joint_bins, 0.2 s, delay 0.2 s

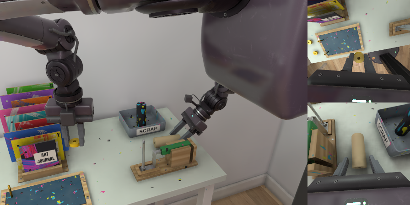R joints 39 30 -81 52 -29 20 24, 492 -99 828, 16 68 -72, 97 -24 0, 56. L joints 74 62 -101 105 -67 -14 107, 407 293 1001, 0 0 -100, -40 -92 0, 27. Torso joints 944. Base. Camera -221 408 1458, 76 -43 -48, -48 -88 3

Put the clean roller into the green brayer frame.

128 128 128 127 128 129 128 131 128 128 128 128 128 128 128 0 128 128 128 128
